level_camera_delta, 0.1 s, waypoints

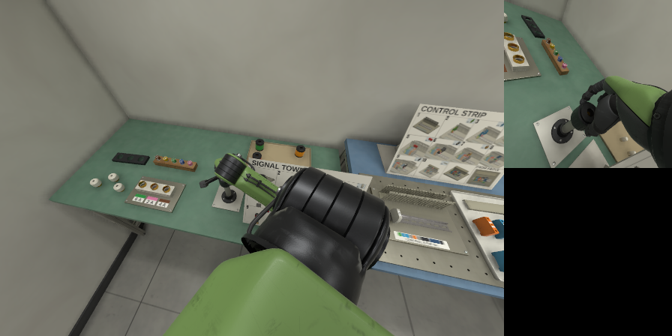R -109 567 360, 0 100 0, -34 0 94, 21, tips -1 21 125, 32 70 126, 6 45 69, -10 42 62. Base. Head -52 54. Camera 734, 0 81 59, 100 0 0

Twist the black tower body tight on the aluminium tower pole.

R500500500500501500492t519510497i485492497m500500500r500500499 B500500500 E501500
